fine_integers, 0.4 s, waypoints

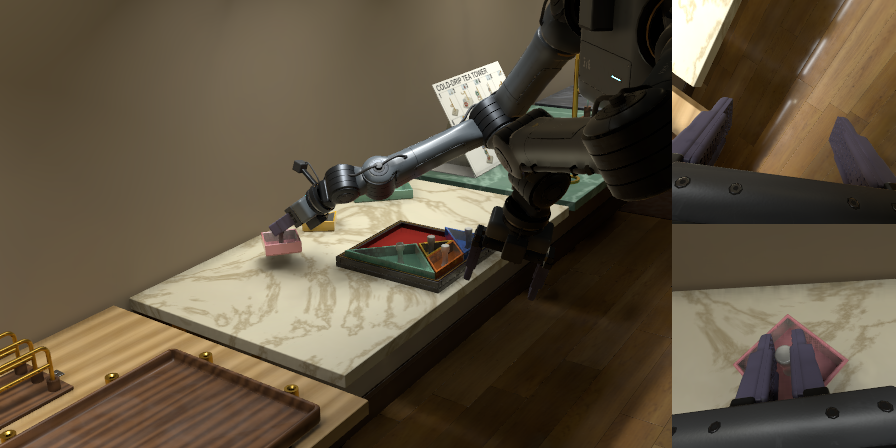R 647 -449 90, 70 -41 -59, -51 -86 0, 17. L 281 133 199, 15 -35 -93, -92 30 -27, 94. Base. Camera 591 1323 770, -4 -93 -36, -100 6 -4
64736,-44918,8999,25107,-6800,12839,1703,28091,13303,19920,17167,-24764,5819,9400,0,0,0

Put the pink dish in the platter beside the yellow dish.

57087,-45416,13458,25044,-6958,12759,0,28055,13286,19909,17169,-24765,5815,9400,7,9,0
